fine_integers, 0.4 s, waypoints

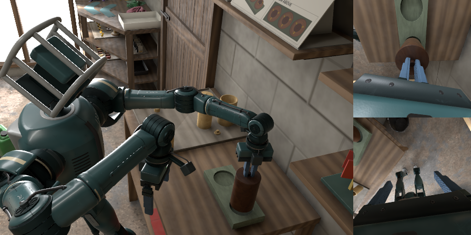R 397 -126 357, 0 0 -100, 0 -100 0, 110. L 621 182 215, -1 0 -100, 93 36 -1, 13. Base. Camera 598 -679 1024, -22 78 -58, 95 30 4
39716,-12609,35692,31415,-3,-7,11000,62117,18197,21488,-17812,-25833,99,1263,0,0,0

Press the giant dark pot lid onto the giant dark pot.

39681,-12621,35710,31417,-3,1,11000,62135,18441,20574,-17838,-25870,-18,0,-11,14,-1
